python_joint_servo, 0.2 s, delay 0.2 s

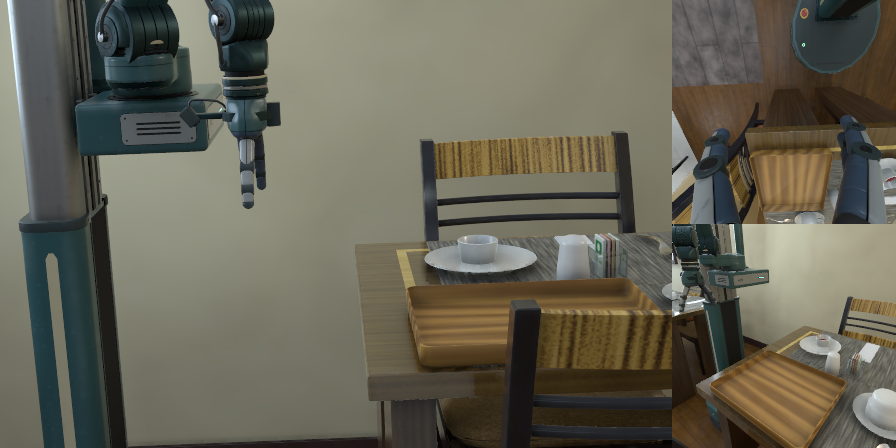R joints 87 -40 20 132 0 27 -137, 235 -323 220, 0 0 -100, 0 100 0, 106, tips 0 -63 122, 10 62 123, -10 62 123. Torso joints 767. Camera 350 -1763 495, 0 98 -22, 100 -1 -4
arm.servo_j([1.522, -0.698, 0.358, 2.305, 0.001, 0.479, -2.395])
arm.gripper.move(0.106)
arm.move_thumb(0.000, -0.063, 0.122)
arm.move_index(0.010, 0.062, 0.123)
arm.move_middle(-0.010, 0.062, 0.123)
torso.move(0.767)

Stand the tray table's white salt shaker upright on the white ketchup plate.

arm.servo_j([1.495, -0.707, 0.363, 2.308, 0.014, 0.461, -2.362])
arm.gripper.move(0.090)
arm.move_thumb(0.000, -0.051, 0.122)
arm.move_index(0.010, 0.050, 0.123)
arm.move_middle(-0.010, 0.050, 0.123)
